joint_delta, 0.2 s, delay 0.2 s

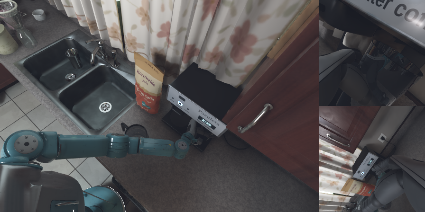R joints 73 35 -32 106 -79 64 -82, 443 -38 1412, -33 94 0, 85 30 -43, 96, tips 15 -12 123, 21 106 124, 4 106 125. L joints 55 11 -27 38 -48 -55 165, 738 395 1053, 94 15 -30, 15 -99 1, 96, tips 16 21 118, 21 -113 120, 4 -113 121. Torso joints 409. Camera 401 65 1842, 10 49 -86, 99 -9 7

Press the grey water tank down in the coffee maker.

L455503509589502435475500t500497501i500499499m500500500
